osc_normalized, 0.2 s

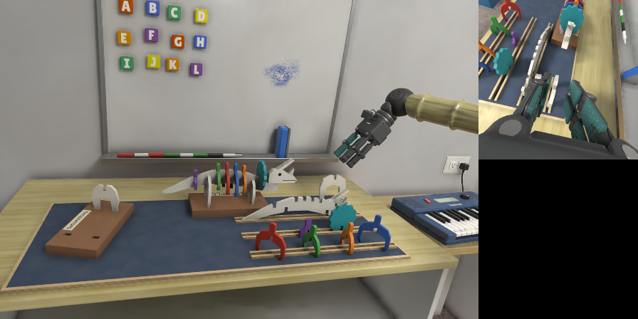R 871 -520 171, 20 61 -76, 95 -31 0, 33. Base. Camera 186 316 485, 79 -51 -33, -52 -85 8

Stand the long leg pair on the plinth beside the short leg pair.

[-0.002, 0.031, -0.087, 0.002, 0.001, 0.014, 0.42, 0.000, 0.000, 0.000]
